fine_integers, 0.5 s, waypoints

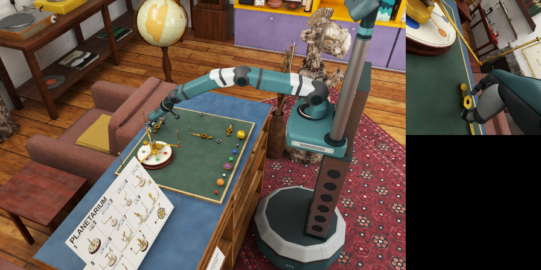R 832 146 42, 16 -25 -95, 84 54 0, 25, tips 15 19 124, 15 74 125, 6 44 74. Base. Camera 32 1404 1241, 29 -69 -66, -93 -36 -4
83233,14636,4200,13783,25151,-2123,2465,1536,1911,12447,1548,7387,12504,643,4364,7390,0,0,0

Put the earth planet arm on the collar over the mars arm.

83268,14691,3126,13777,25141,-2088,1206,1548,2807,12448,1552,6733,12507,560,4364,7406,0,0,2
